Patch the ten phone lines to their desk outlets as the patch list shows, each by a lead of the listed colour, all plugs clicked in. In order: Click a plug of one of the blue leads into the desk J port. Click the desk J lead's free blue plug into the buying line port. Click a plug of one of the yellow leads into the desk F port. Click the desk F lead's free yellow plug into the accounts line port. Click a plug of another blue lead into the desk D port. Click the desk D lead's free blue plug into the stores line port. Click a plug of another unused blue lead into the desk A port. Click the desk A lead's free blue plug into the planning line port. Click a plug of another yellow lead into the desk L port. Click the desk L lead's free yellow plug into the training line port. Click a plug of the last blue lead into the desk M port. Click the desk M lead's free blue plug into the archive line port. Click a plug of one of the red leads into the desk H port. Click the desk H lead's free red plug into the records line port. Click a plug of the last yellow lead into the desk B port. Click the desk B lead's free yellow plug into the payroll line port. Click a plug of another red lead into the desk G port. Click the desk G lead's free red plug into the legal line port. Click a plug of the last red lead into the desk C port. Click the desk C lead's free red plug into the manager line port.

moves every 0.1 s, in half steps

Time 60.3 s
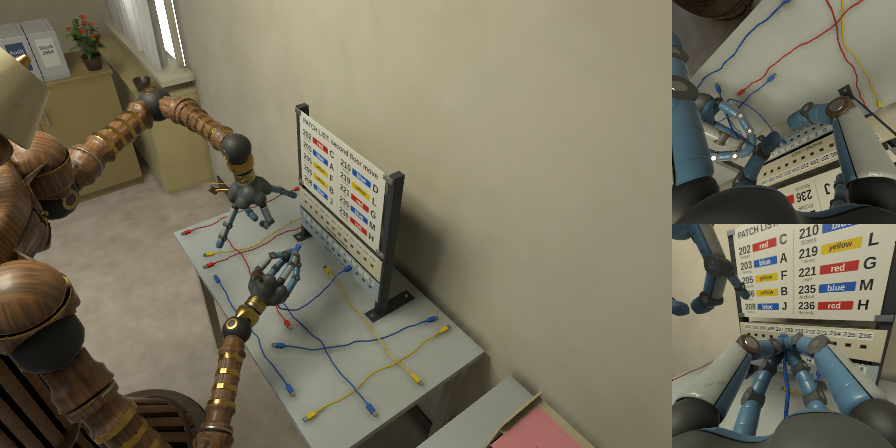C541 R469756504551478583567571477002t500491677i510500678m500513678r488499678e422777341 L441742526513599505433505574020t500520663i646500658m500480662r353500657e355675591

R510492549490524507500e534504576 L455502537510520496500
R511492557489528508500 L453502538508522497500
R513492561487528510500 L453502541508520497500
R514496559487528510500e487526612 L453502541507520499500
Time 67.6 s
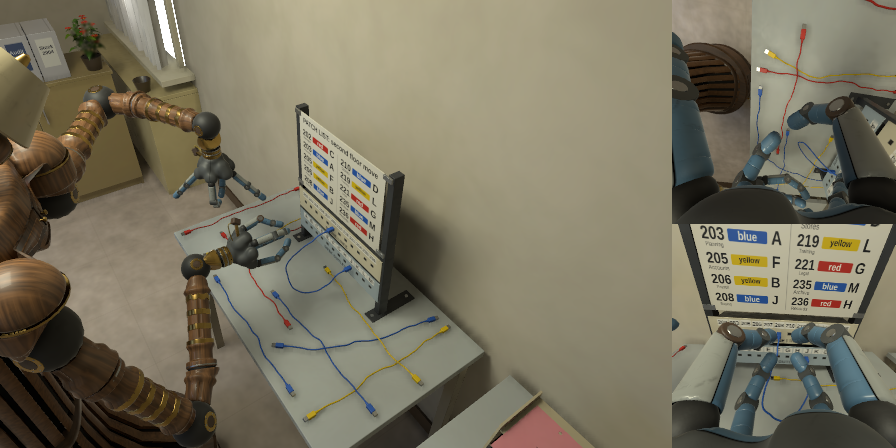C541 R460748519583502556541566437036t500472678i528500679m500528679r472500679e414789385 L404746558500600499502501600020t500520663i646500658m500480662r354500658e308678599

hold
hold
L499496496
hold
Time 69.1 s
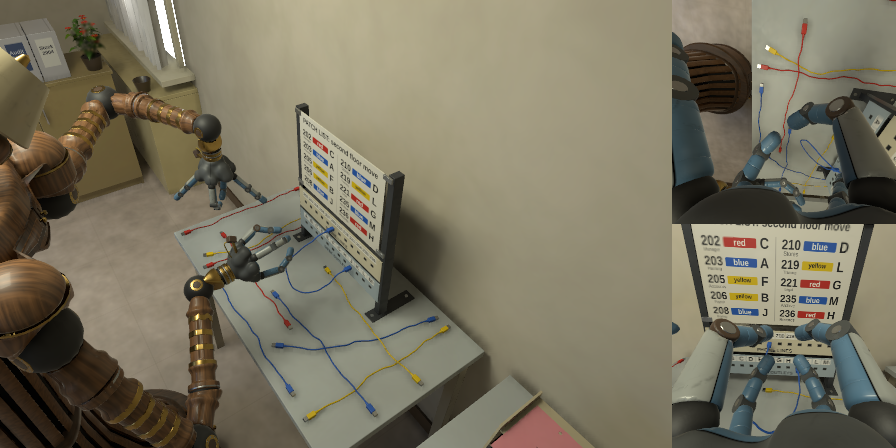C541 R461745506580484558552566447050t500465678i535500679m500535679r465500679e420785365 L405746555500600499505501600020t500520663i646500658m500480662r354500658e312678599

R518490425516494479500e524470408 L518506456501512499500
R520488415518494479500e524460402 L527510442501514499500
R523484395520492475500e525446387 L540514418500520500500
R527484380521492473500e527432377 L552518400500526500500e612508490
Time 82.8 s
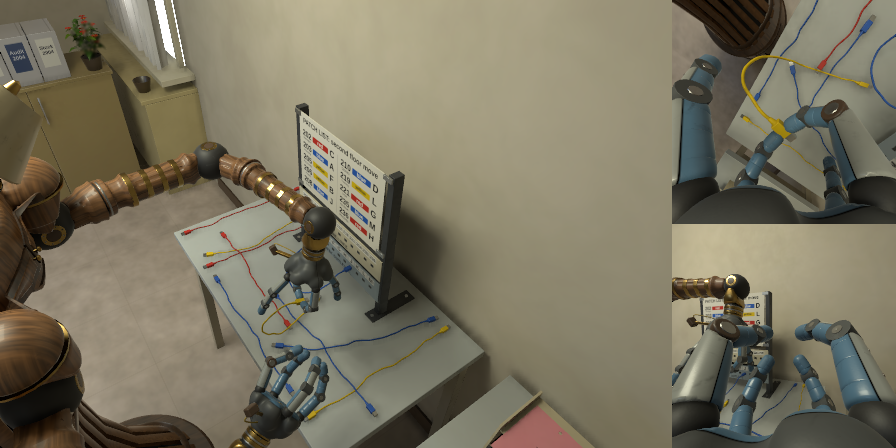C541 R486734398555459573574564480050t500465678i535500679m500535679r465500679e429712256 L478759462482598492453499588009t500514662i615500677m499485662r384500677e409689532

R462540592494490503500 L516478592538436479500e476440524
R458548602494488503500 L514482588542438469500e475442523
R456550609494486503500 L511482579540442463500e477448517
R456550609493486504500 L508486568534450463500e477452514
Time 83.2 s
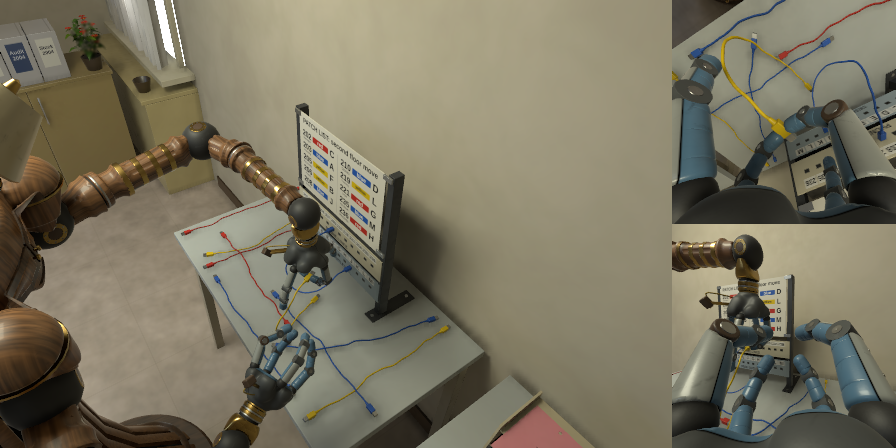C541 R477745421549463579574565484050t500465678i535500679m500535679r465500679e440727269 L483756482504598518417494556009t500514662i615500677m499485662r384500677e403676538

R458550607493488504500 L506490548523464472500
R458548605493488504500e541560581 L503492528514480480500
R460544593493488504500e537548576 L500496511507492490500
R467538581494490503500e527542566 L499498504
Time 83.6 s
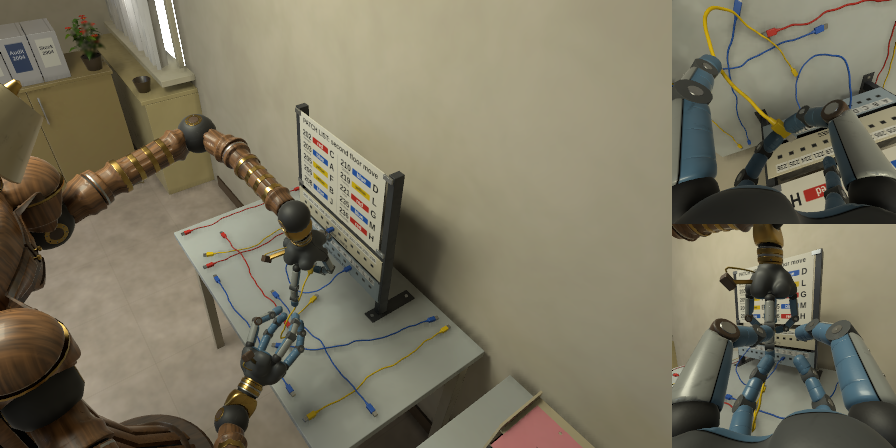C541 R469756443543467584574567488050t500465678i535500679m500535679r465500679e449741285 L485754487513595528410500543009t500514662i615500677m499485662r384500677e401671539

R476526558496492501500e518528550
R483514534496494501500e513512530 L497498500500500500500
R492506514 L496498499
hold
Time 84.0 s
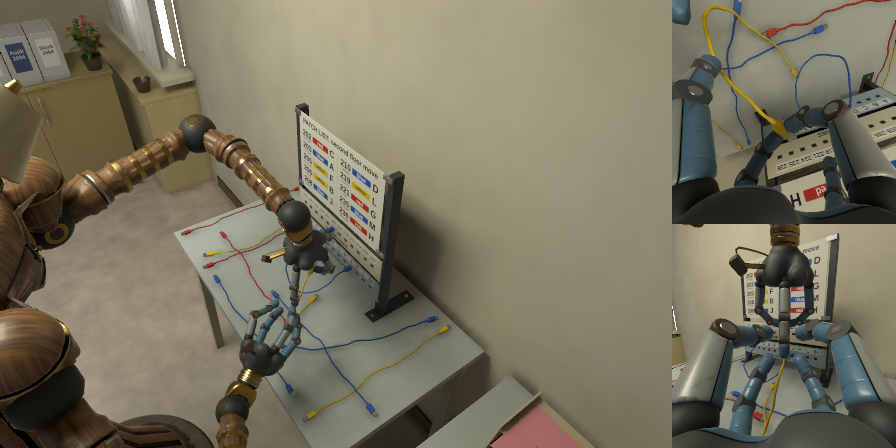C541 R467759450541469586574567489050t500465678i535500679m500535679r465500679e451746293 L485754488513595528410500543009t500514662i615500677m499485662r384500677e401671539

hold
hold
R504494513t500502500i497500500m500497500r502500500 L493502493
R511490528t500507500i495500500m500495500r504500500 L487506482
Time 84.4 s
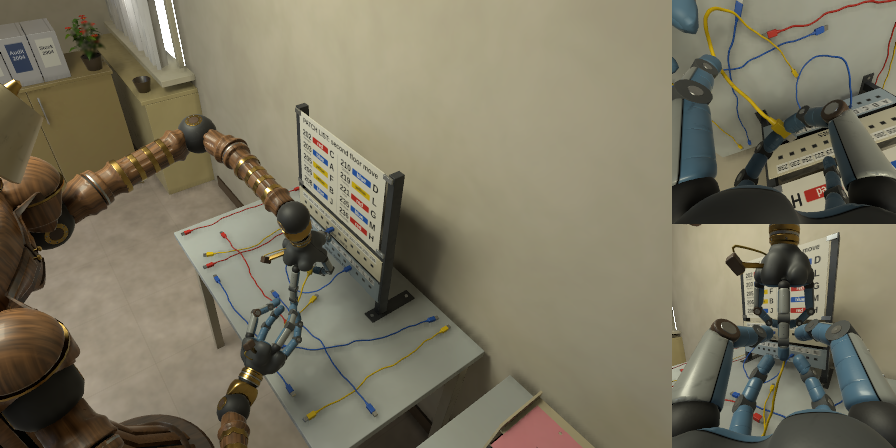C541 R468759452541469586573567489048t500466678i534500679m500533679r466500679e452746293 L484755486513595528410500543009t500514662i615500677m499485662r384500677e401671539

R518486547t500504500m500495500r504500500 L484510473
R524484558501500501500t500504500i495500500m500494500r505500500e521516552 L484510467
R525496559t500504500i495500500m500495500r505500500e520518557 L484508470
R520508554r505500500e516518552 L486506477
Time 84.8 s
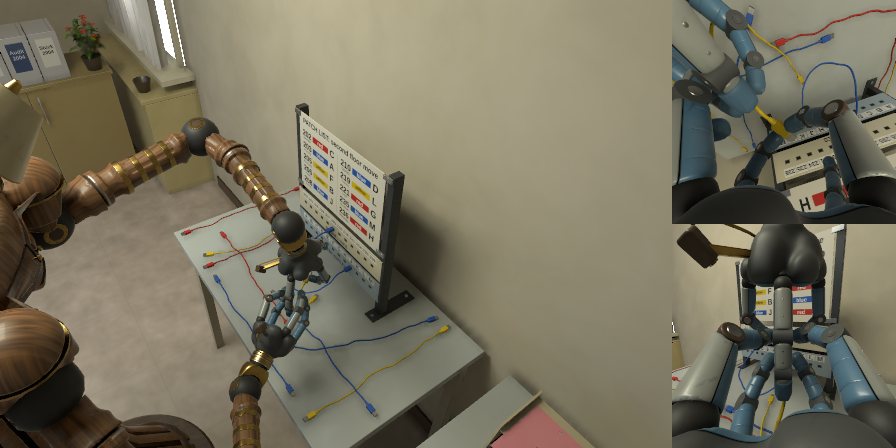C541 R473757463541469586573568490036t500472678i529500679m500528679r471500679e455749303 L481757480513595528410500543009t500514662i615500677m499485662r384500677e403672537

R517510542t500503499i494500498m500494498r505500498e510516544 L492504489
R514506534t500501500i499500500m500499500r502500500e508512534
R508502525t500503499i495500498m500494498r505500498e507506527 L497498500
R506496517t500500501i500500501m500499501r500500501e507502518
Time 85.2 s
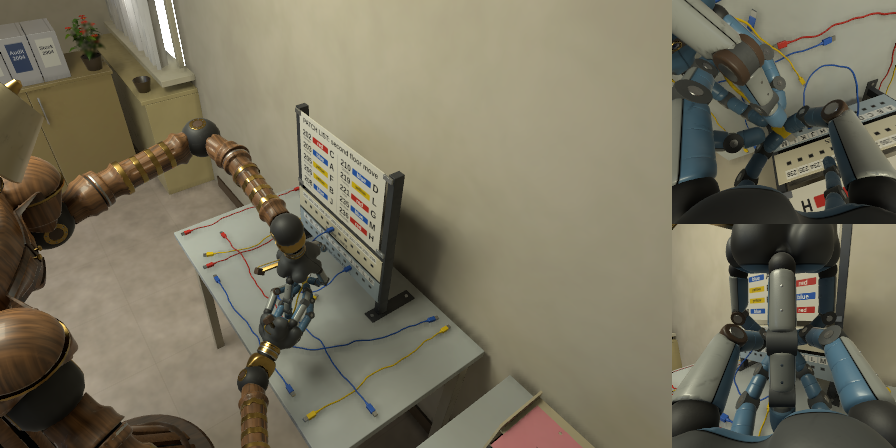C541 R477758471541469586573568490027t500476678i523500678m500522678r476500678e457752310 L481757479513595528410500543009t500514662i615500677m499485662r384500677e404673537

R501496510t500503501i497500501m500496501r503500501
Rt500503501i497500501m500497501
Rt500505500i495500500m500495500r504500500
Rt500505500i495500500m500494500r505500500
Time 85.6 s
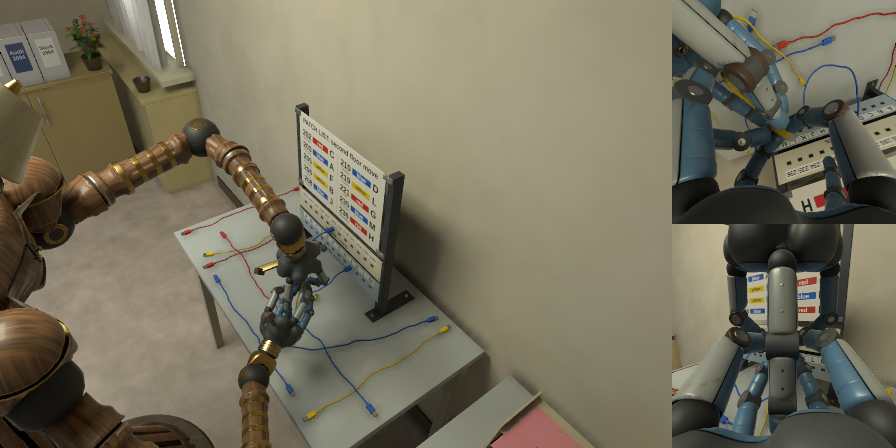C541 R477758472541469586573568490019t500480679i520500679m500519679r479500679e458752312 L480757479513595528410500543009t500514662i615500677m499485662r384500677e403673537

Rt500505500i495500500m500494500r505500500
Rt500505500i495500500m500494500r505500500
Rt500505500i494500500m500499499r506500500
R497496500t500501500i494500500r506500500
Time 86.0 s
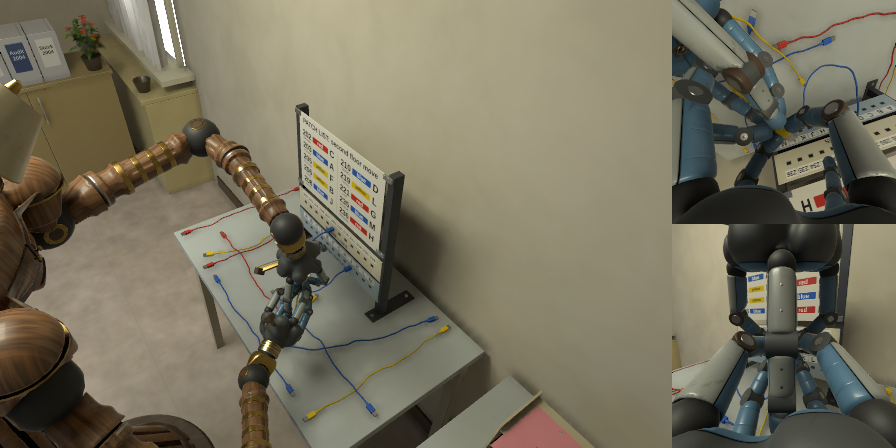C541 R477758472541469586573568490012t500484680i516500680m500516680r484500680e458752311 L480757479513595528410500543009t500514662i615500677m499485662r384500677e403673537

Rt500502499i497500499m500495498r502500499
Rt500506496i491500494m500488495r509500494
hold
Rt500505498
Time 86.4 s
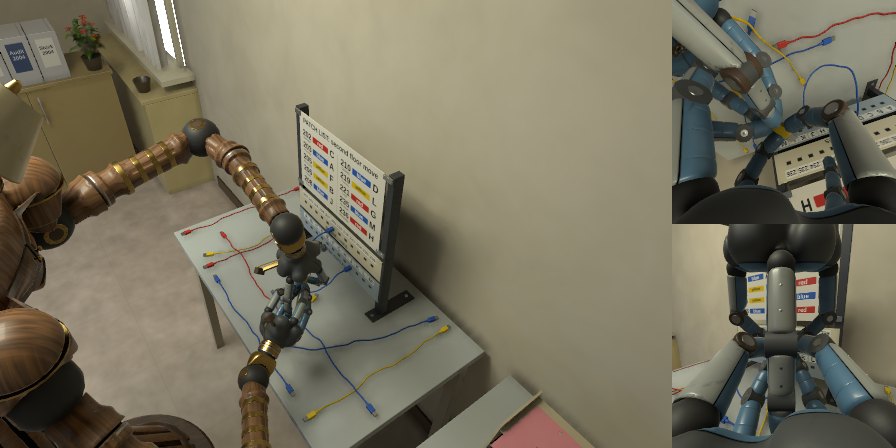C541 R477758472541469586573568489003t500488677i511500678m500511678r488500677e458752311 L480757479513595528410500543009t500514662i615500677m499485662r384500677e403673537

Rt500504498i493500496m500491495r507500496
Rt500505498i492500496m500490495r508500496 L496500499499500501500
Rt500505497i491500495m500489494r509500495 L497500500489500506500
Rt500506496i490500494m500488493r510500494 L497500500476500510500
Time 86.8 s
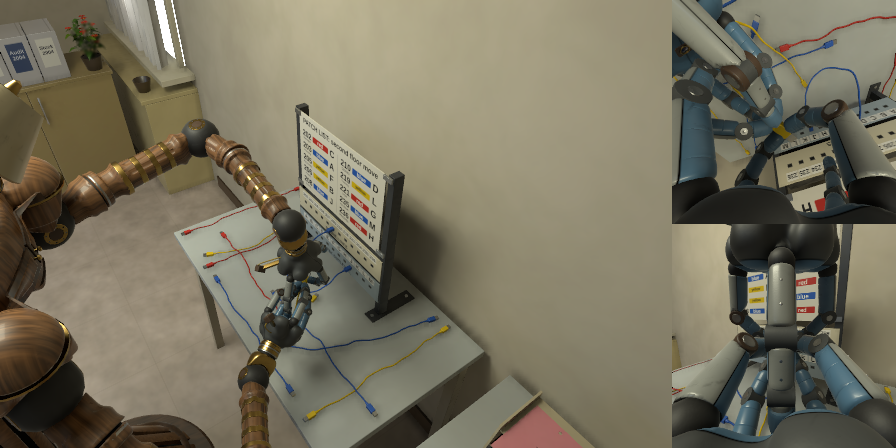C541 R477758471541469586573568490003t500489677i511500678m500511678r488500678e458752311 L480757479510597522410499543009t500514662i615500677m499485662r384500677e403674538

Rt500507496i488500493m500487492r511500493 L499500501463500514500
Rt500508496m500486492r512500493 L499500501458500517500t500493495m501511493e476546527
R497498503t500509495i486500492m500485491r514500492 L499500501463500517500t500498498m501504498
Ri485500491m500483490r515500491 L499500499470500513500t500501500m500499500
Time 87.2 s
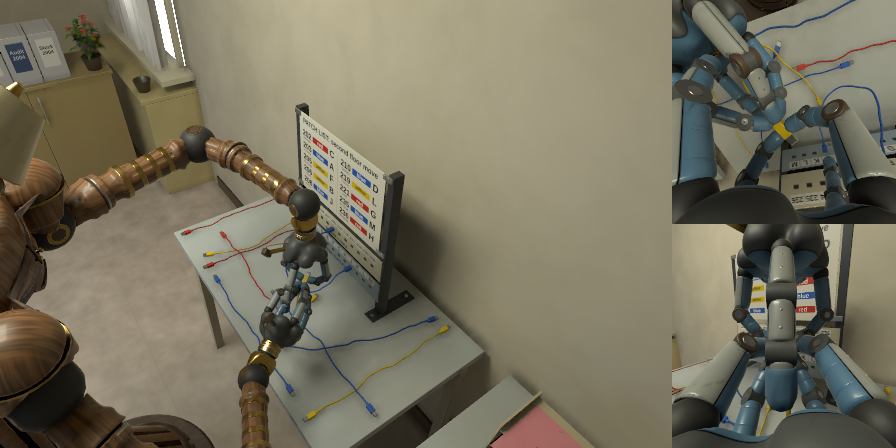C541 R477758472541469586573568489002t500489677i511500678m500511678r488500678e458753311 L480757478497600495410500543010t500515663i615500677m498485662r384500677e398682543

Rt500510494i484500490m500482489r516500490 L499498499482500507500t500501500
Rt500511493i483500489m500481488r517500489 L497496500492500503500t500501500m500498500
Rt500508495i487500492m500485491r513500492 L497484500t500502500m500498500
R499498499 L497468503t500504499m500496499
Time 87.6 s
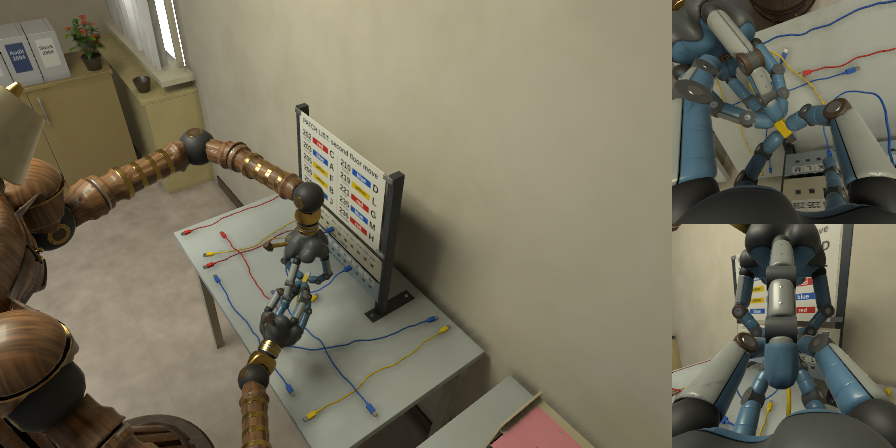C541 R477758472541469586573568490002t500489677i511500678m500510678r488500677e458753311 L480755478495599489410500543015t500517663i615500677m498482662r384500677e397685545

R501494493e500490500 L499440507m500497500e503468497
R506488483501500499500e501484490 L493420516501496501500t500502500i513500494m501499501r488500494e496456501
R511478466506500497500e501478476 L463440542503486500500i520500489m501500501r481500489e463468525
R517470449507500496500e501474462 L431478572503476500500i523500486r481500488e426486554
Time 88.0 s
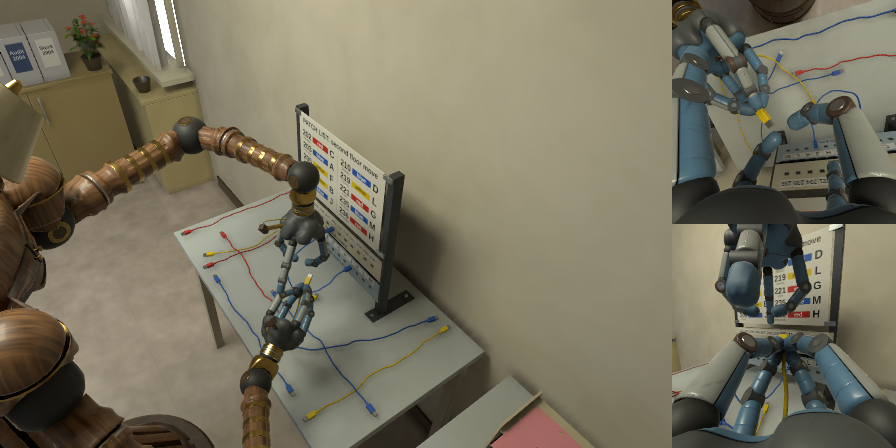C541 R480755466541466585574567491002t500489677i511499678m500510678r488500677e458750308 L475743485496599490407500536020t500520662i630500670m499480663r370500670e393677548

R525458435510500496500t500509495i486501491m500484490r514500491e501460448 L414502592503470500500m501500500r484500489e405498564
R531450424511498494500t500510494i484501490m500483489r515500490e499452442 L408516595503466503500i510500492r489500492e397504561
R537446415513498493500t500511493i482500489m500481488r517500489e497444438 L407520593503466503500i506500495r492500494e394506555
R538446411514498494500t500513492i480500487m500479486r519501487e494444441 L408520592503468503500i504500496r495500496e391506547
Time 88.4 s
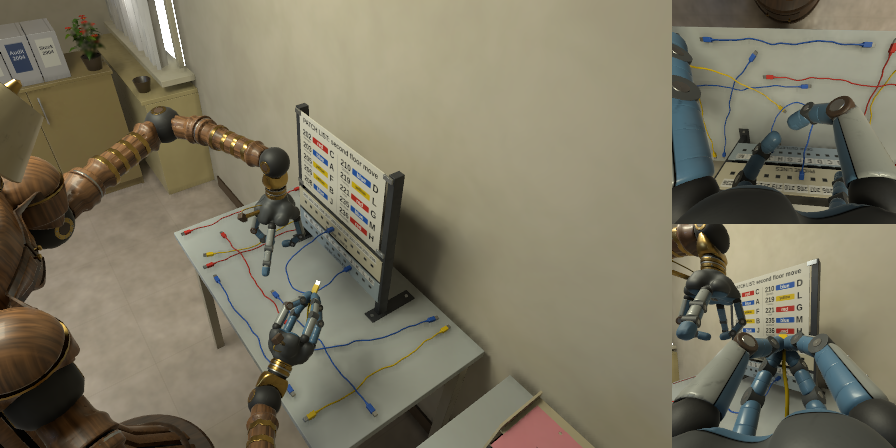C541 R487744448538458582576565497002t500489677i511500678m500510678r488499677e457739294 L456746506498600491401499512020t500520662i644500659m500480663r356500659e369677562

R537446409514498494500e492444443 L408520592504468501500e390506540
R537446409514500494500e490444448 L409522593504466501500i501500499e390506531
R538444411513500493500e489444452 L409522593503466503500i503500497e391506524
R537444412513498493500e486448455 L408520592503468503500i503500497e391506518
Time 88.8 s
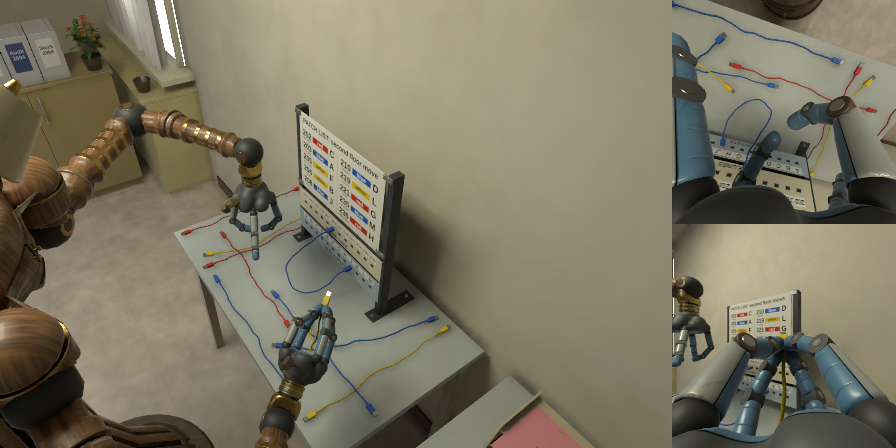C541 R495732428536449579579561504002t500489677i511500678m500510678r488499677e454726281 L437751527500600493401499486020t500520662i642500661m500480663r354500658e343678570

R538444411516498493500e484450459 L408520592504468501500i505500496e393506508
R540444409516500493500e482454462 L408520592504468501500e393504503
R538444411514500494500e480456463 L409520590504468501500i505500496e400504499
R538444411514500494500e480460466 L411520592506468503500e405506496
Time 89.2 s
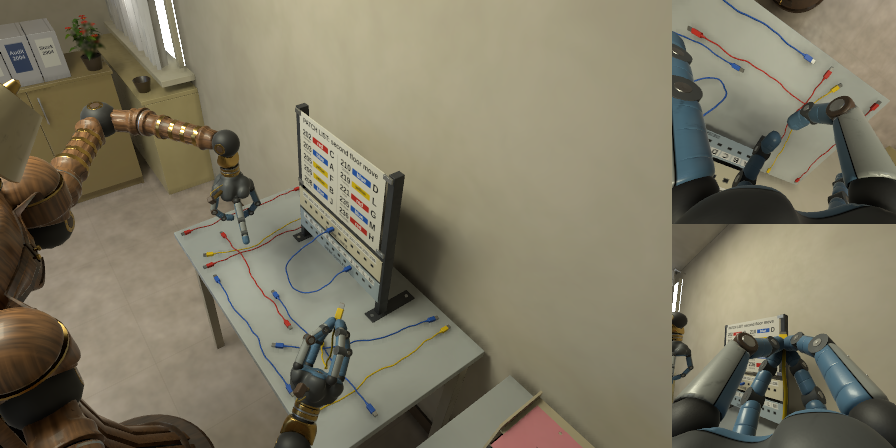C541 R502721411533442574581558509002t500489677i511500678m500510678r488499677e449714271 L420755546501600496406499465020t500520662i645500659m500480663r354500658e317679572

R538446414514500494500e480466472 L412520588506468503500e412506489
R533454431513502496500e484478479 L418518582504470501500e421504489
R507490501501508501500e499512501 L432514568504476501500e436502487
R480528576492514508500e516552527 L448510552504480501500e456502490
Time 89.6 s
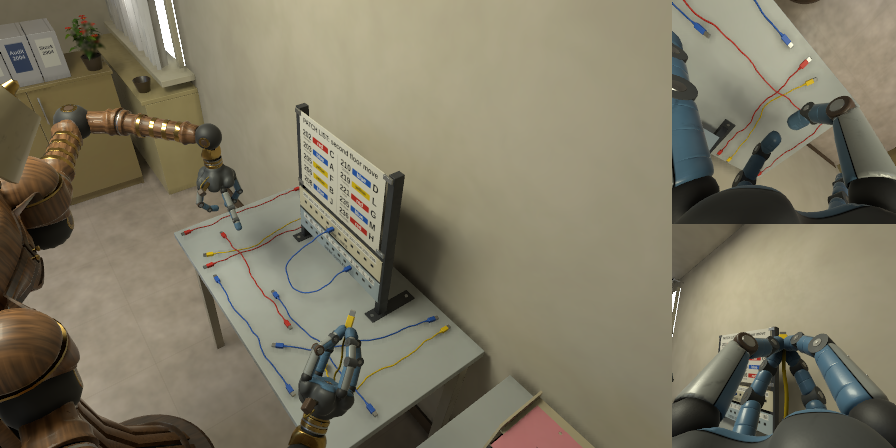C541 R507714402535438571582556509002t500489677i511500678m500510678r488499677e445709266 L401759566501600499418500443020t500520662i646500657m500480663r354500658e298680569

R469546613486516514500e523576545 L466508537501486501500e473502493
R467550617483516514500e523582554 L479504524501492501500
R465550615483516514500e523584562 L489502508
R463552613483516514500e524586572
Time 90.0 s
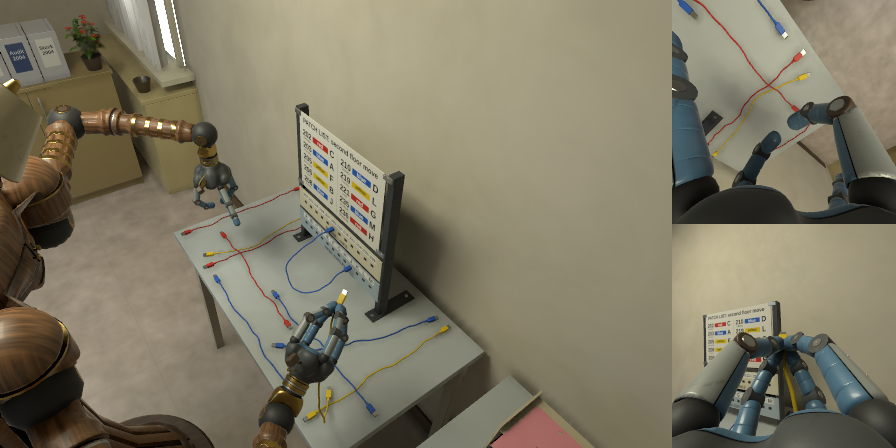C541 R501726428549450571576565493002t500489677i511499678m500510678r488499677e450726278 L397761570500600500421500439020t500520662i646500657m500480663r354500658e293680568

R462550615482514513500e527582583
R462550615480514514500e528576596
R463550616482514516500e530570609
R463552616482514516500e528564622
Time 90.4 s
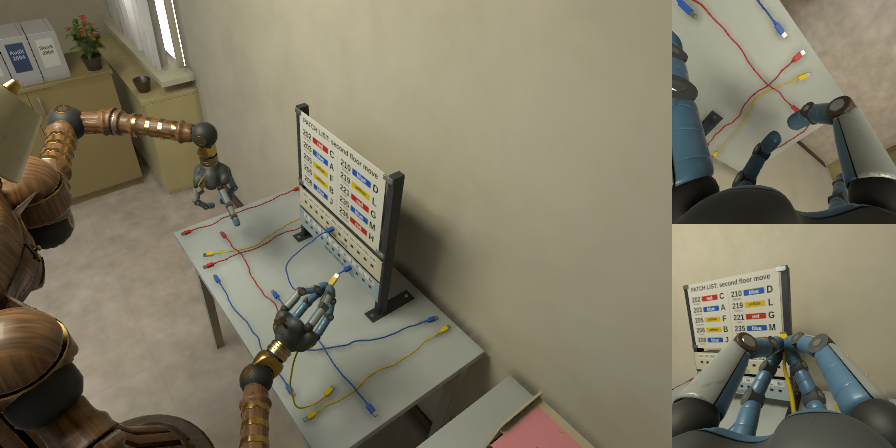C541 R495737454562465571567570476002t500489677i511499678m500510678r488499677e456743298 L397761570500600500421500439020t500520662i646500657m500480663r354500658e293680568

R465550615482516513500e524560632
R463550613482516513500e516556637
R463552613483514514500e507554640
R466554610483512514500e497548639
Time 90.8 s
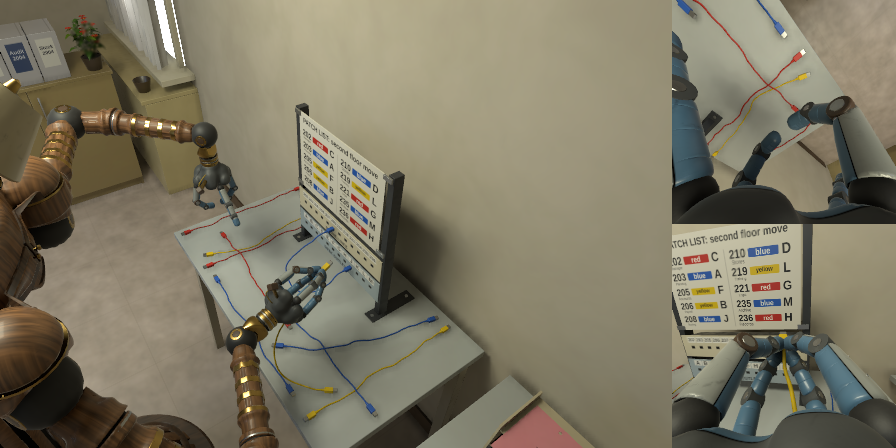C541 R489749479572480567557572460002t500489677i511499678m500510678r488499677e460756327 L397761570500600500421500439020t500520662i646500657m500480663r354500658e293680568

R469554599486512511500e489542624
R473554586490508510500e482534609
R476556581493506507500e479528598
R480558579493506504500e476522595
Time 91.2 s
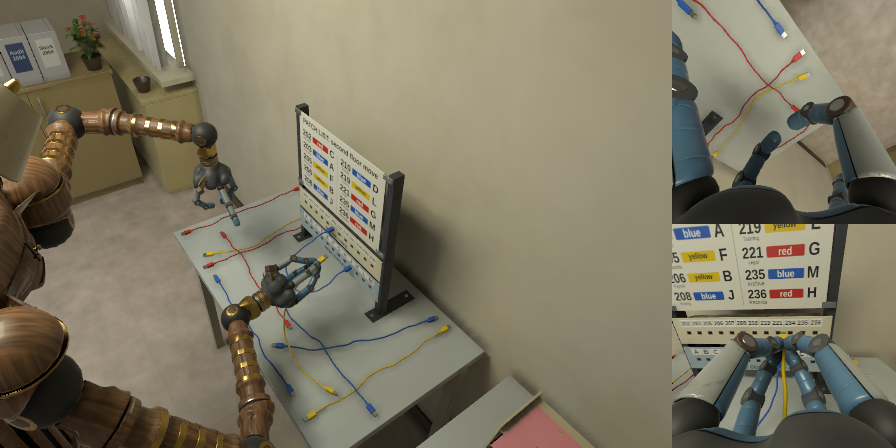C541 R485762499577489563550572452002t500489677i511499678m500510678r488499677e457764351 L397761570500600500421500439020t500520662i646500657m500480663r354500658e293680568

R480558579493504504500e475518593
R479558578493504507500e472514591
R479560578493504507500e469510593
R479560578494504506500e467504595
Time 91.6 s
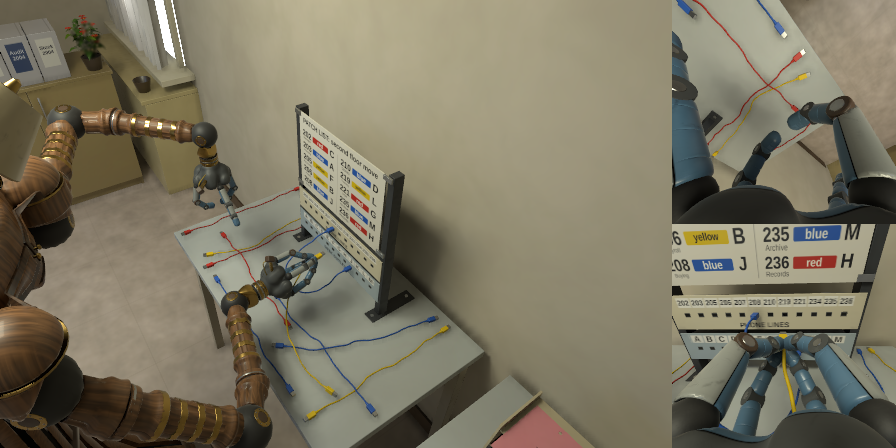C541 R482775516580494560545572447002t500489677i511499678m500510678r488499677e452767371 L397761570500600500421500439020t500520662i646500657m500480663r354500658e293680568

R479558578494504506500e465500595
R479556575494504506500e463496591
R486550565493502504500e467494581
R494542554494502503500e472492568
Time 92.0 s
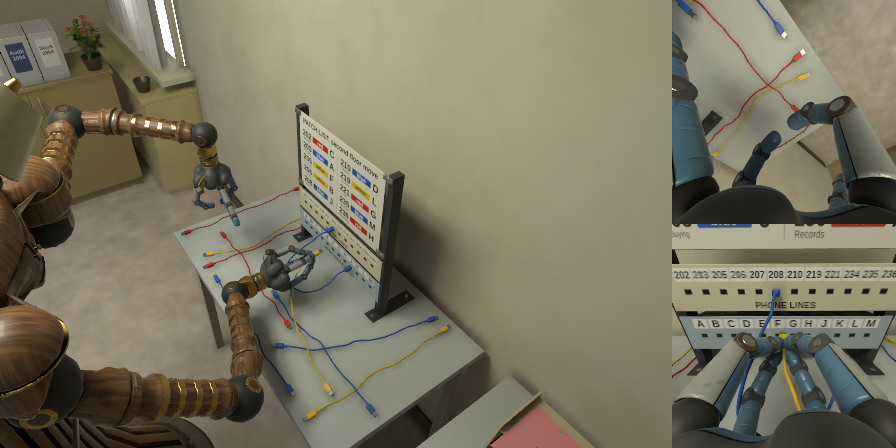C541 R480787532582499557541571443002t500489677i511499678m500510678r488499677e445767390 L397761570500600500421500439020t500520662i646500657m500480663r354500658e293680568

R507534538e480490551
R516528527e487490535 L500496497
R520522520e492490525
R516516513e493492521
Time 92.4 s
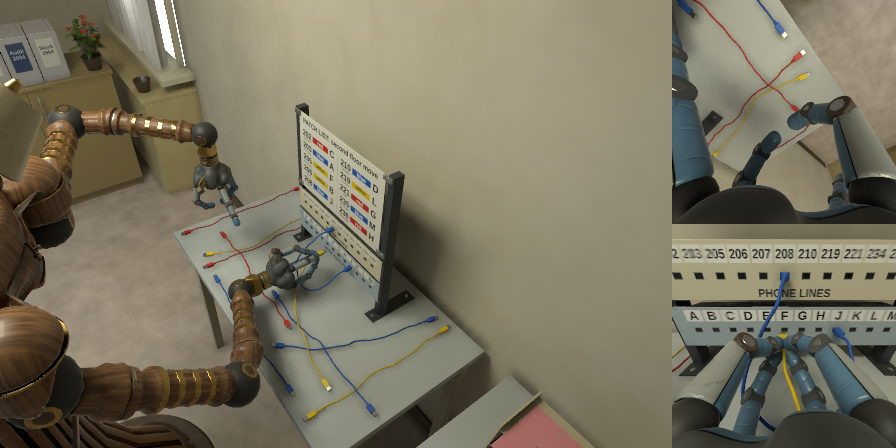C541 R484793538582499557541571442002t500489677i511499678m500510678r488499677e442765398 L397761570500600500421500439020t500520662i646500657m500480663r354500658e293680568

R510506504
Rt500510494i483501490m500482489r516501490
R499498499t500508495i486501492m500485491r513501492
hold
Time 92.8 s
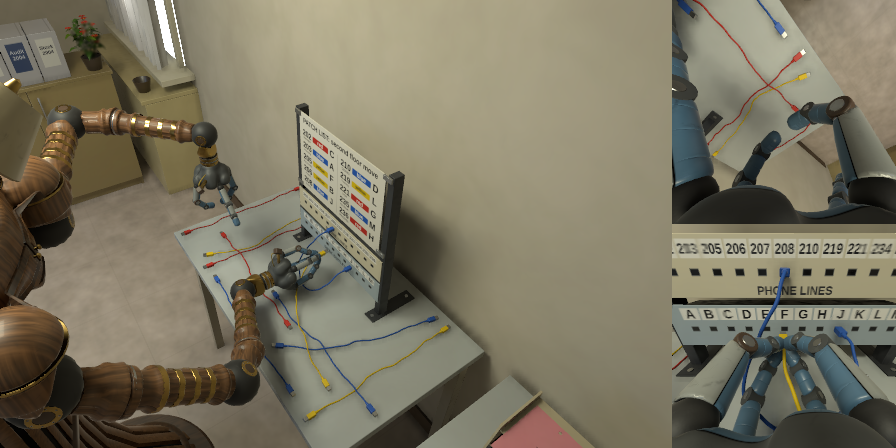C541 R484794539582500557541571442002t500489677i511500678m500510678r488500677e441764399 L397761570500600500421500439020t500520662i646500657m500480663r354500658e293680568

hold
hold
R499496496 L499498496
R500496494 L500496494
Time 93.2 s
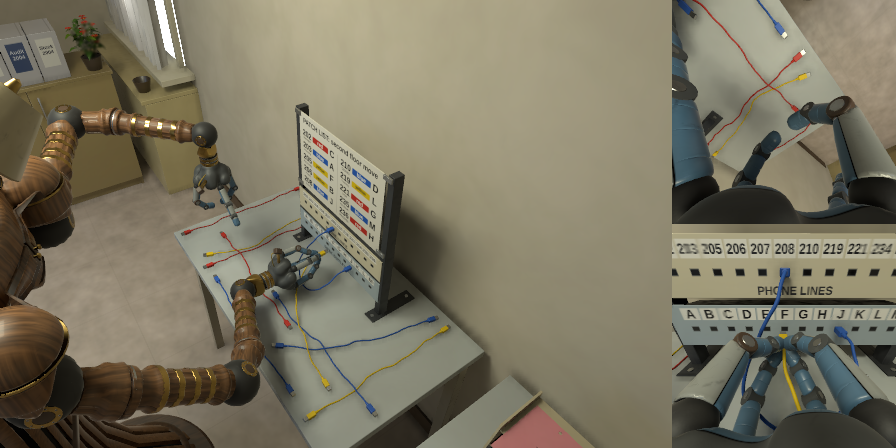C541 R484794539582500557541571442002t500489677i511500678m500510678r488500677e441764399 L397761570500600500421500439020t500520662i646500657m500480663r354500658e293680568

L500496494
hold
hold
hold
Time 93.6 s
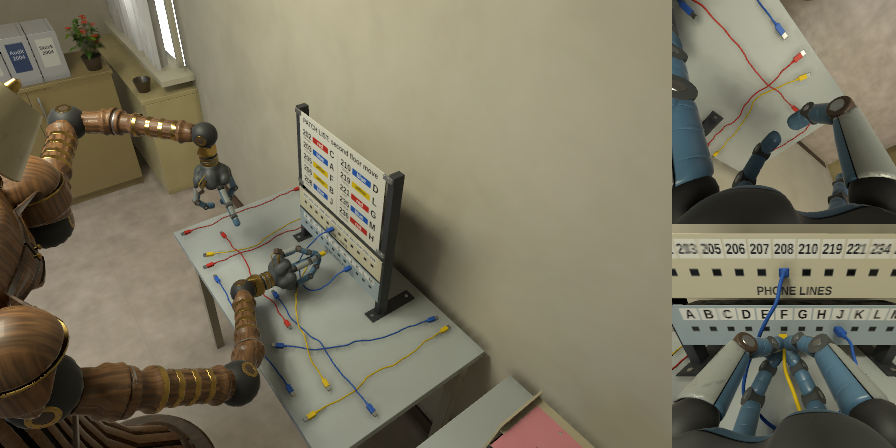C541 R484794538582500557541571442002t500489677i511500678m500510678r488500677e441764399 L397760570500600500421500439020t500520662i646500657m500480663r354500658e293680568

R506498503500502500500
R513498507497504500500
R514500508496504499500
R516500507497504497500
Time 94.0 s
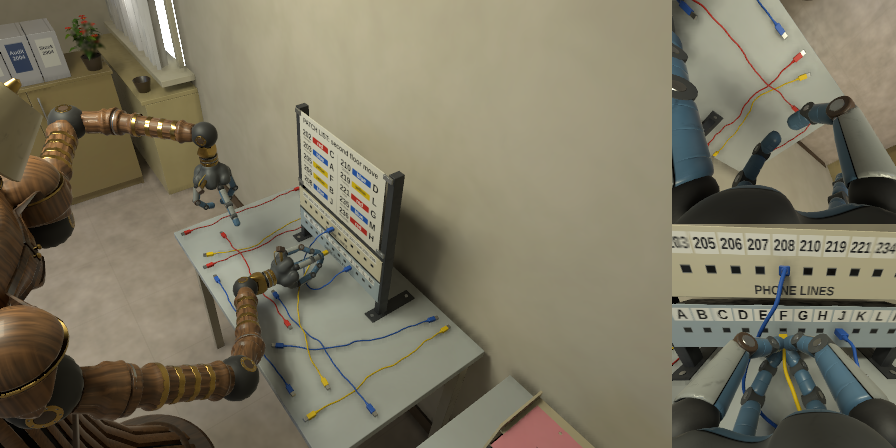C541 R487794540583500555540569440002t500489677i511500678m500510678r488500677e441763402 L397761570500600500421500439020t500520662i646500657m500480663r354500658e293680568

R511498506
R510496504
R510498504
R510498504
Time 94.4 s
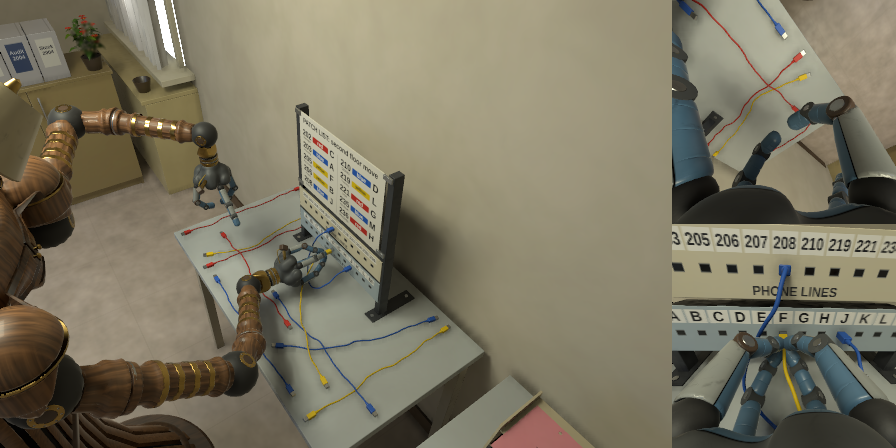C541 R490794542584500555540569439002t500489677i511500678m500510678r488499677e440762404 L397760570500600500421500439020t500520662i646500657m500480663r354500658e293680568

R511496506e500486517
R514496508t500510495i484500490m500483490r515500491e500484520
R517498508t500511493i482500488m500481488r517500489
R517496508t500513492i480500487m500479486r519500488
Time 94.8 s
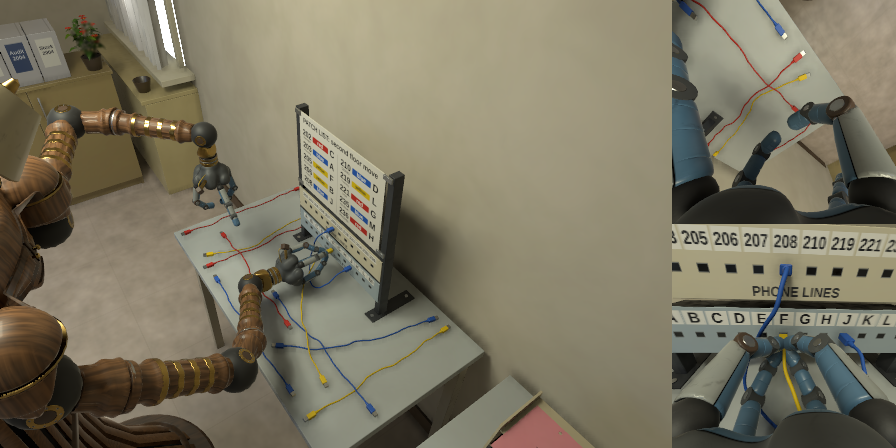C541 R491794543584500554540569439002t500489677i511500678m500510678r488500677e440761406 L397760570500600500421500439020t500520662i646500657m500480663r354500658e293680568

R517496508
hold
R506498500
R501498496
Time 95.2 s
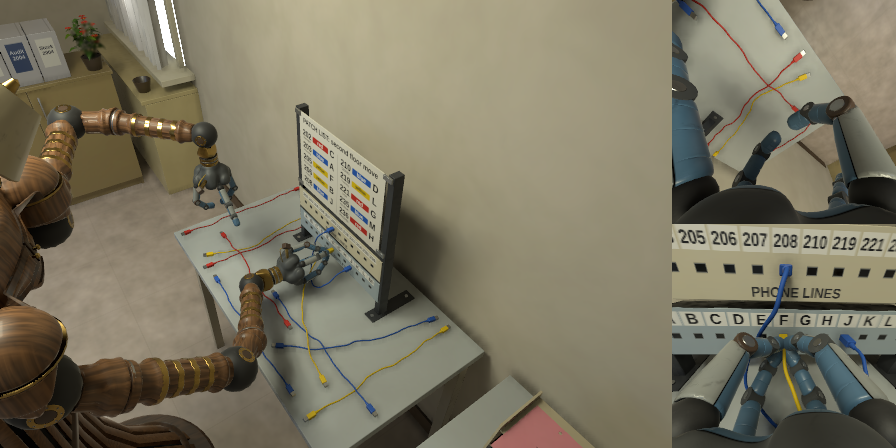C541 R492794544584500554540569439002t500489677i511500678m500510678r488499677e440760406 L397760570500600500421500439020t500520662i646500657m500480663r354500658e294680568

hold
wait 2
R499498496
R497498494
Rt500510494i483501489m500482489r516501490
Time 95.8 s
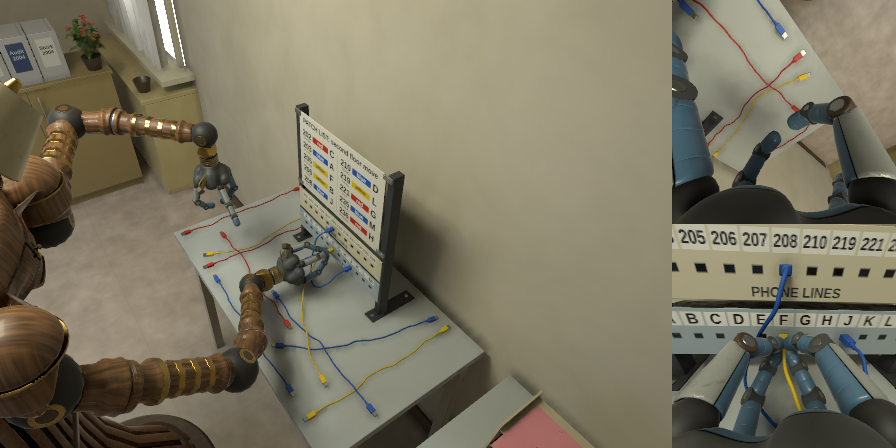C541 R492794543584500555540569439002t500489677i511499678m500510678r488499677e440761406 L397761570500600500421500439020t500520662i646500657m500480663r354500658e293680568

Rt500511494r517501490
Rt500505496i489501492m500489492r510501493
Rt500495499i502500498m500502497r498501498
Rt500488501i511500501m500512500r489501501
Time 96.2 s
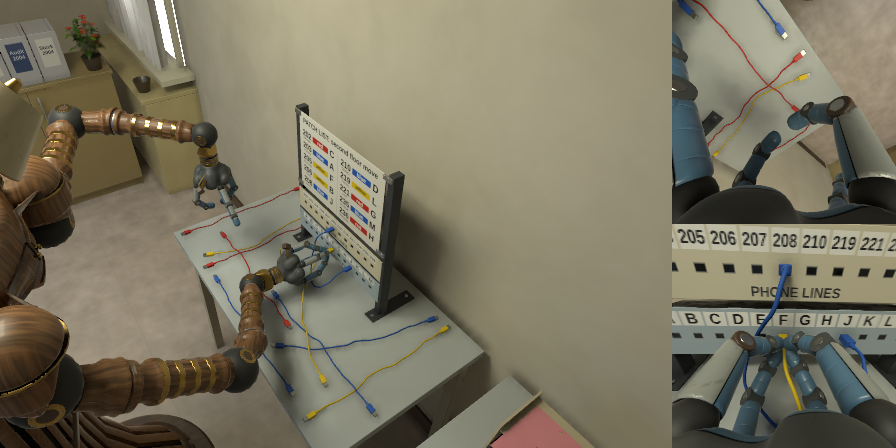C541 R492794543584500555540569439006t500486676i512499676m500511676r487500676e440761406 L397761570500600500421500439020t500520662i646500657m500480663r354500658e293680568

Rt500488502i513501502m500514502r487501502
Rt500490503m500512503
Rt500494502i504500501m500505502r496500501
hold
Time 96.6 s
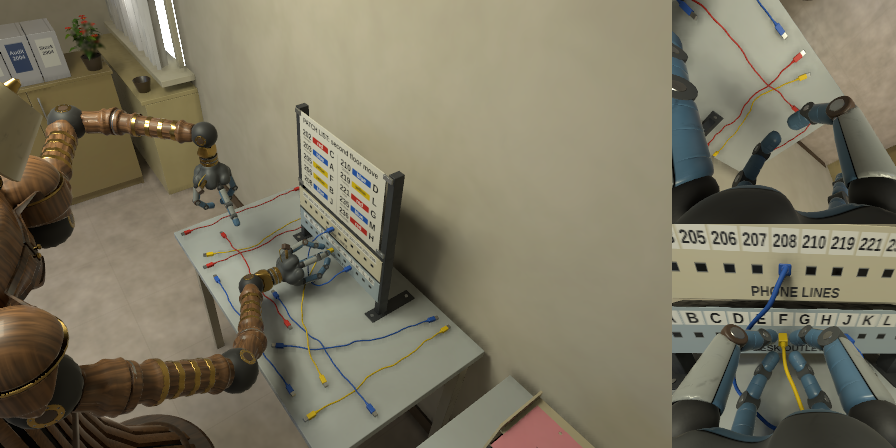C541 R491794543584500555540569439031t500474679i524500679m500524679r476500679e440761405 L397760570500600500421500439020t500520662i646500657m500480663r354500658e293680568

hold
Rt500501500
hold
Rt500502499
hold
R497496497t500498499i503500500m500503499r497500500
R487496490t500496499i505500500m500504499r496500500
R477494480t500496500i504500500e501506490
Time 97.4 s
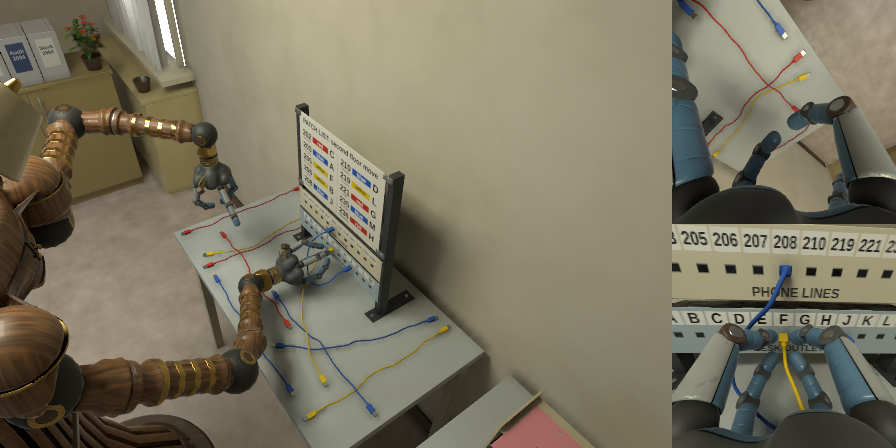C541 R490794543584500555540569439034t500473678i526500679m500526678r474500679e440762405 L397761570500600500421500439020t500520662i646500657m500480663r354500658e293680568

R459492467e504512479
R446486460t500500501e503520469
R449464460e506518469
R458436466t500501500e511506475
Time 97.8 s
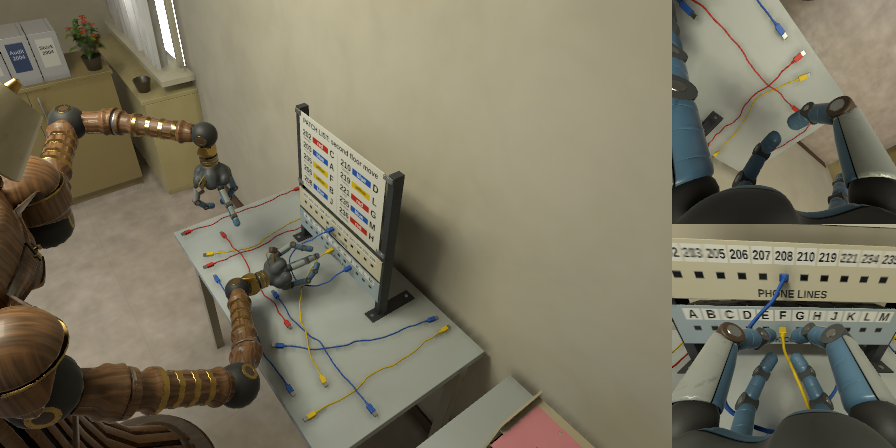C541 R482792536584501555539569439038t500471679i528500679m500528678r472500679e442765397 L397761570500600500421500439020t500520662i646500657m500480663r354500658e293680568

R465414473e517494483
R470400479e520486492
R469396477e520486494
R460398469e516488496 L500498494
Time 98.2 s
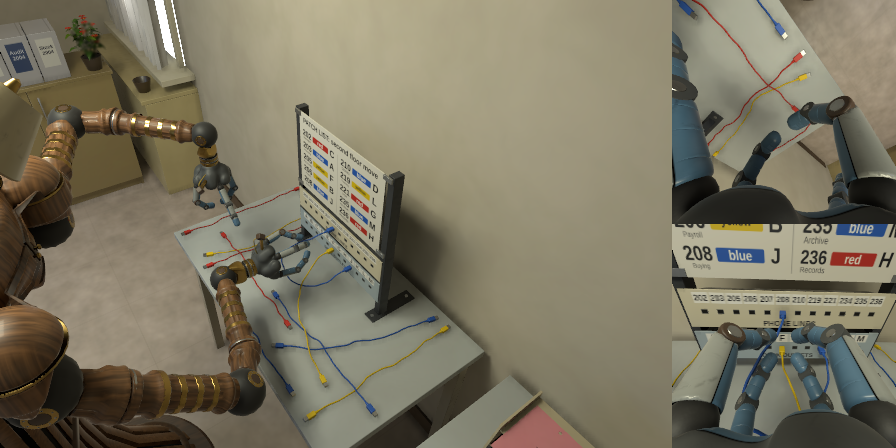C541 R473770530584501555539569439037t500472679i528500679m500528678r472500679e446764392 L397761570500600500421500439020t500520662i646500657m500480663r354500658e293680568

R445406453e510496490 L507498487500508500500
R436416439t500497500i503500500m500503500r497500500e506504483 L516500476500516500500
R456426419506498494500t500493500i507500500m500507500r493500500e516508456 L531502455500530500500
R489430401508496492500t500494500i506500500e528504426 L547502436501542499500
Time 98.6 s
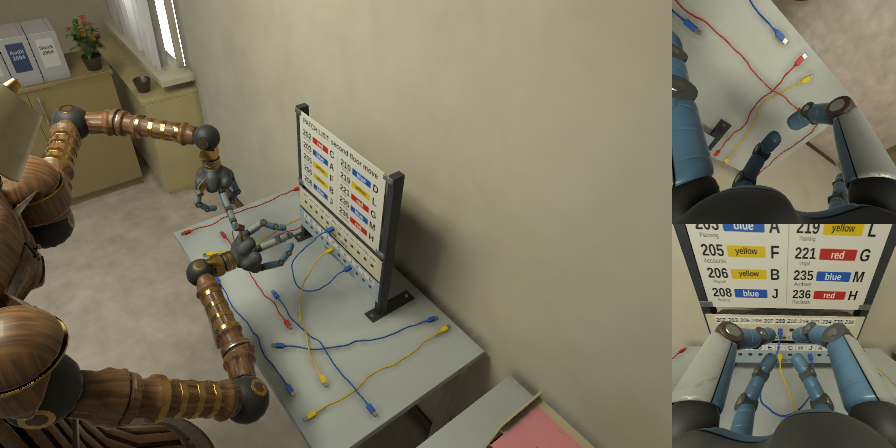C541 R461752518583499556541569440043t500468679i531500679m500531678r469500679e449764385 L401761565500600499413500450020t500520662i646500657m500480663r354500658e297681569

R521438397511496489500m500504501e538498405 L558504422501552499500
R541444400514494486500e542490395 L562506415500558500500
R551446401514494483500e544482385 L565506412500560500500
R552444400514492483500e540474378 L565506412500562500500
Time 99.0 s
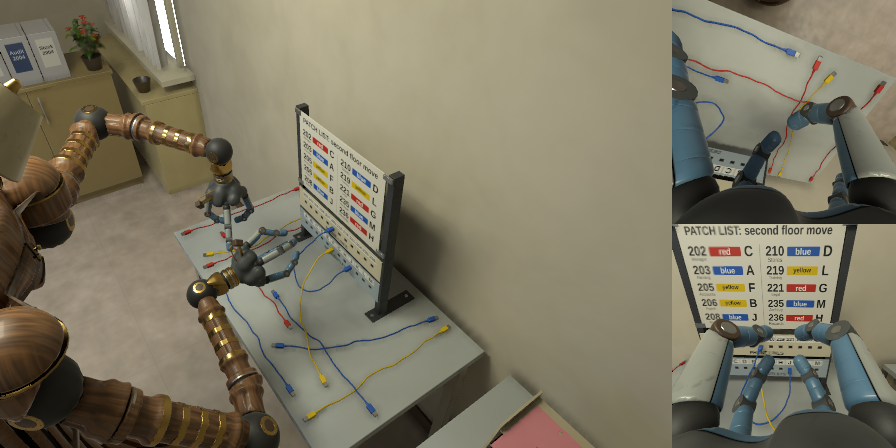C541 R468739496579487560550569449050t500465679i534500679m500535679r465500679e458762361 L415763547500600500400500491020t500520662i646500657m500480663r354500658e314682572

R552440397514492483500e535464371 L565506410500564500500
R552440394516492482500e531454367 L566506405500564500500
R555440394516492482500e523448364 L569504405500564500500
R557442393516492482500e513444363 L569506405499564499500
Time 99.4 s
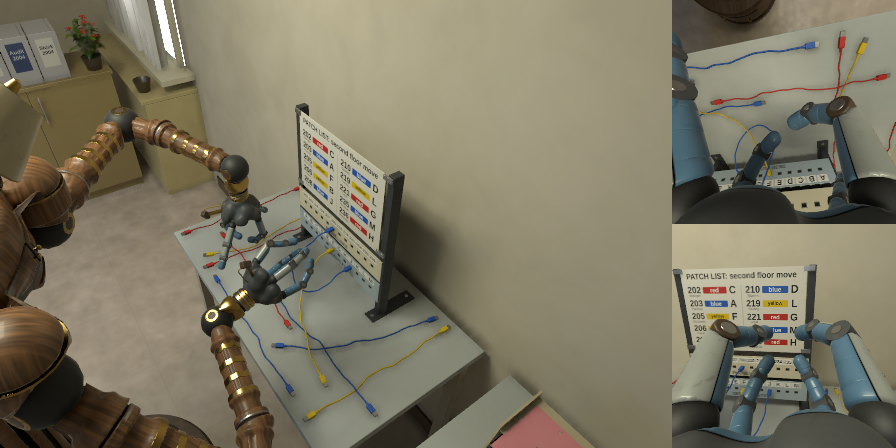C541 R479726473572471562562567460050t500465679i534500679m500535679r465500679e464753332 L429764527499600500408499540020t500520662i646500657m500480663r354500658e336683571

R557442393514492483500e503440364 L569506405499566499500
R555444394513490484500e492436367 L569506405500566497500
R554446393510490487500e482432368 L571504407500564497500
R554448393508492489500e472432376 L568506407500564500500
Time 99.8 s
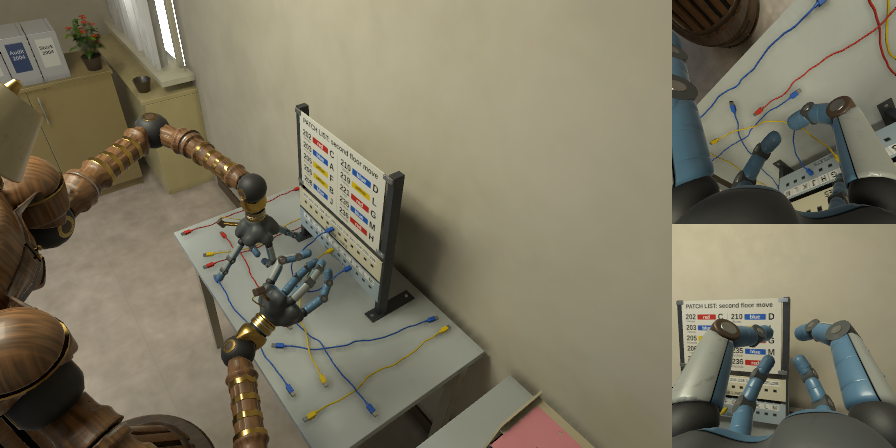C541 R490713450564457564572563470050t500465679i535500679m500535679r465500679e462739302 L445766506500600500440500580020t500520662i646500657m500480663r354500658e360685566

R554450395507492490500e462434383 L568506407500564500500
R554454395506490492500e453436391 L569506405500566497500
R552456394506490494500e448436400 L569506408500566497500
R551456395504492496500e445436408 L568506410500564497500
